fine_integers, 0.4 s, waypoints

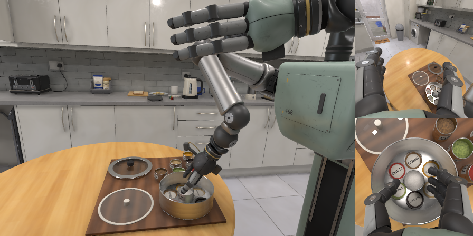R 471 -94 832, 43 -26 -87, -52 -86 0, 61, tips 0 -40 145, 23 38 146, 0 39 146, -23 37 146. L 538 158 1287, 77 -60 -23, -61 -79 0, 126, tips 0 76 145, 23 -74 147, 0 -74 147, -23 -74 147. Base. Camera 650 519 1249, -20 -94 -26, -98 20 3
47102,-9387,83195,28051,-7780,7443,6072,0,-3987,14492,2303,3779,14637,0,3855,14625,-2303,3742,14642,53830,15824,128702,20741,-7124,16390,12610,0,7574,14486,2303,-7409,14653,0,-7409,14653,-2303,-7409,14653,0,0,0

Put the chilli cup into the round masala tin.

44913,-13693,87205,27082,-9972,7116,6173,0,-4088,14492,2303,3847,14639,0,3866,14618,-2303,3942,14642,53786,15800,128721,20757,-7135,16383,12610,0,7576,14485,2303,-7410,14652,0,-7410,14652,-2303,-7410,14652,1,0,1
